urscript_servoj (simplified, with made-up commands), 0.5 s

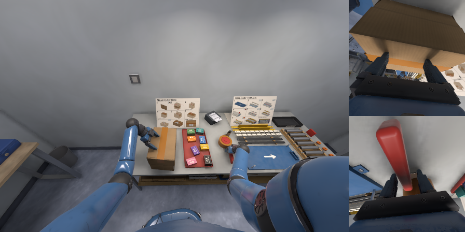R joints 44 19 57 14 -54 -33, 493 -552 22, 41 -12 -90, 28 96 0, 52. L joints -6 28 74 34 -104 -89, 565 40 210, -12 -53 -84, 97 -22 0, 93. Torso joints 825. Base. Camera 102 -14 932, 69 -12 -71, -17 -99 0
right: servoj([0.7609, 0.3275, 0.9906, 0.2428, -0.9400, -0.5846])
right: rq_move(113)
left: servoj([-0.1083, 0.4879, 1.2902, 0.5940, -1.8120, -1.5523])
left: rq_move(2)
set_torso([0.825])
set_base([0.000, 0.000, 0.0000])

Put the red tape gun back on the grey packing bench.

right: servoj([0.7723, 0.1940, 1.3673, 0.2871, -1.1867, -0.7340])
right: rq_move(5)
left: servoj([-0.1082, 0.4845, 1.2779, 0.5795, -1.7943, -1.5570])
left: rq_move(1)
set_torso([0.824])
set_base([0.000, 0.000, 0.0001])
